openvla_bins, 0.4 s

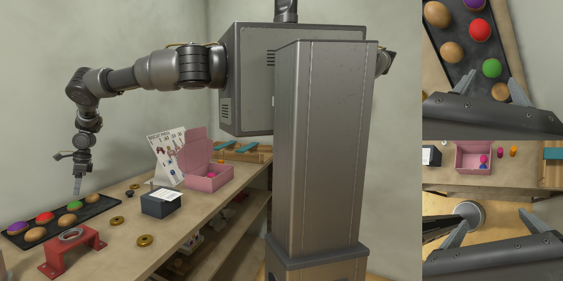R 392 -142 1081, -38 89 27, 24 -18 95, 110. L -567 204 920, -19 98 5, -49 -14 86, 71. Base. Camera 440, -3 -98 -18

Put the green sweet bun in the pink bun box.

128 128 128 128 128 128 255 127 139 128 128 128 128 154 128 128 128
